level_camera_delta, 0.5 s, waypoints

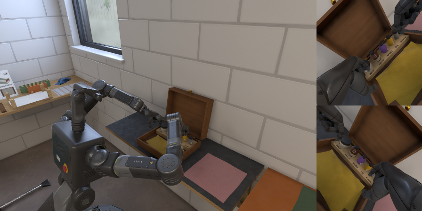R 102 738 997, -2 100 2, 49 -1 87, 30, tips 15 15 124, 15 78 125, 6 44 74, -9 41 66, -21 39 59. L -44 744 1146, 5 100 0, -87 4 -49, 30, tips 15 -16 124, 15 -78 125, 6 -43 74, -10 -41 66, -21 -39 59. Base. Camera 861, -1 46 89, 100 3 0

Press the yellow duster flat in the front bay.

R472515486509461510499t500500500i500500500m500499499l499500499 L473545489496521478501t500500500i500500500r500500499l500500499 B500500500
